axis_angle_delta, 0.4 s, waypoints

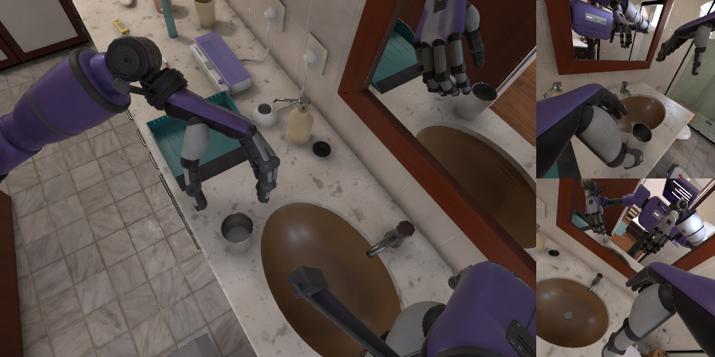R 680 30 289, 0 0 -100, 100 0 0, 168, tips 26 -19 216, 37 182 218, 7 183 219, -22 184 213, -49 181 180. L 584 407 127, -27 -68 -68, -93 37 -1, 109, tips 26 -14 218, 37 -149 219, 7 -150 219, -22 -151 213, -48 -153 192. Camera 471 115 780, 27 39 -88, 85 -52 4

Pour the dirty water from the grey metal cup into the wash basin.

right position: 0.0 0.0 0.0; index: 0.0 0.0 0.0; middle: 0.0 0.0 0.0; ring: 0.0 0.0 0.0; little: 0.0 0.0 0.0
left position: -1.1 -3.0 -3.0; gripper: 9.9; thumb: 0.0 -0.7 0.0; index: 0.0 0.4 0.0; middle: 0.0 0.4 0.0; ring: 0.0 0.7 0.0; little: 0.0 0.5 -0.1
